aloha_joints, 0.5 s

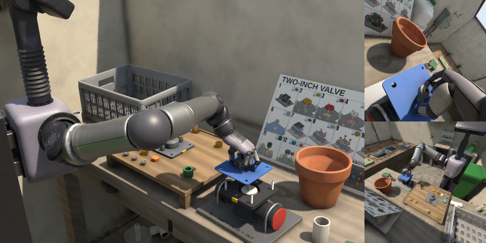R joints 144 61 34 109 74 85 -75, 484 -342 143, 0 0 -100, 42 -91 0, 12, tips 14 22 90, 15 56 91, 5 38 53, -8 36 47. Torso joints 776. Base. Camera -179 -1133 768, 47 78 -42, 85 -53 -4
[2.507, 1.061, 0.592, 1.902, 1.290, 1.484, -1.313, 0.15, 0.014, 0.022, 0.090, 0.015, 0.056, 0.091, 0.005, 0.038, 0.053, -0.008, 0.036, 0.047, 0.776, 0.000, 0.000, 0.000]

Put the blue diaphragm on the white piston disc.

[2.521, 1.137, 0.538, 1.888, 1.220, 1.450, -1.354, 0.00, 0.015, 0.031, 0.087, 0.016, 0.046, 0.088, 0.005, 0.038, 0.053, -0.008, 0.036, 0.047, 0.776, 0.000, 0.000, 0.001]
